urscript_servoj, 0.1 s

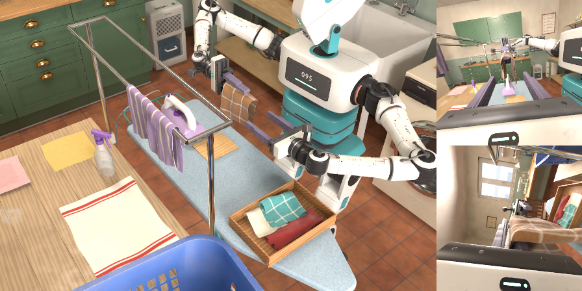R joints -50 117 50 119 28 38 -18, 409 -44 1256, 9 100 0, 0 0 -100, 15. L joints 82 61 -83 108 -7 48 93, 414 39 1194, -9 -100 -3, -100 9 0, 79. Torso joints 395. Base. Camera 1276 843 2102, -49 -58 -66, -76 65 -1
servoj([-0.8723, 2.0465, 0.8728, 2.0764, 0.4866, 0.6594, -0.3125]) # right
rq_move(224) # right
servoj([1.4300, 1.0589, -1.4491, 1.8840, -0.1268, 0.8428, 1.6300]) # left
rq_move(98) # left
set_torso([0.395])
set_base([0.000, 0.000, 0.0000])

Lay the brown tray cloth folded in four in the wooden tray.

servoj([1.4194, 0.9980, -1.4474, 1.9134, -0.1291, 0.7449, 1.6290]) # left
set_base([0.000, 0.000, -0.0001])
